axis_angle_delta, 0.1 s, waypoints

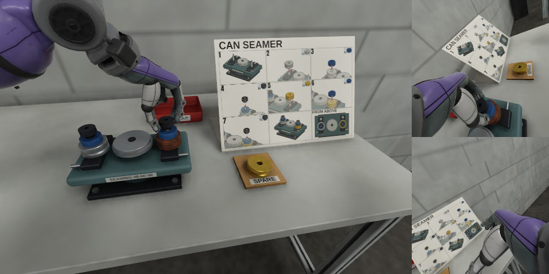R 495 -300 228, 33 77 -56, 91 -42 -4, 96, tips 15 -12 123, 21 106 124, 4 106 125, -13 107 122. L 505 203 140, 0 2 -100, -94 35 1, 36, tips 15 -22 124, 23 -72 126, 7 -72 126, -10 -40 65. Base. Camera 204 25 342, 78 23 -59, 28 -96 0

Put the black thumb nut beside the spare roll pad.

right position: 0.0 0.0 0.0
left position: 0.1 0.1 0.0; rotation: -0.02 0.02 -1.00 37.0; gripper: 3.5; thumb: 0.0 0.0 0.0; index: 0.1 -0.1 0.0; ring: 0.0 0.0 0.0
base: 0.0 0.1 -0.1
